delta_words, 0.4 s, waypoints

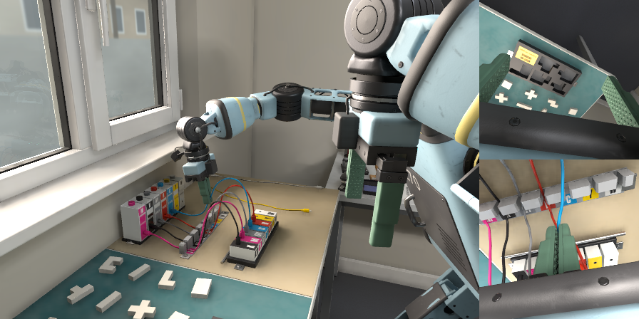R -89 426 933, 19 98 -6, 34 -1 94, 2. L 152 185 381, -1 100 0, -7 0 -100, 110. Base. Camera 526, 0 31 95, 100 -1 0

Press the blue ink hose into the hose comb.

R right 20 down 44 away 11 tipnear 1 cw 2 tipright 2 close 2 L right 0 B500500500
